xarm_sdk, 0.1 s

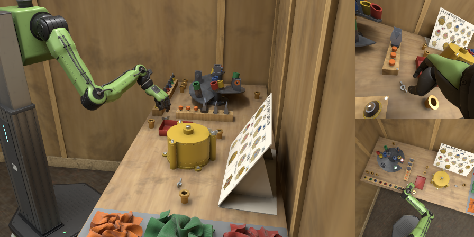R 444 -439 73, 20 3 -98, 14 -99 0, 15, tips 15 26 124, 15 68 125, 6 43 74, -10 40 66. Base. Camera -664 -1566 782, 66 61 -44, 67 -74 -2
arm.set_servo_cartesian([444.5, -439.3, 72.9, -180.0, -11.9, 7.9])
arm.set_gripper_position(132)
arm.move_thumb(14.8, 25.7, 124.3)
arm.move_index(15.3, 68.0, 125.2)
arm.move_middle(6.4, 43.1, 73.7)
arm.move_ring(-10.3, 40.1, 65.7)
base.move(0.0, 0.0, 0.0)

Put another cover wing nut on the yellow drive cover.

arm.set_servo_cartesian([456.1, -434.7, 47.8, -179.9, -11.9, 15.4])
arm.set_gripper_position(131)
arm.move_thumb(14.9, 25.5, 123.8)
arm.move_index(15.1, 67.6, 125.2)
arm.move_middle(6.3, 43.3, 73.5)
arm.move_ring(-10.3, 40.1, 65.8)
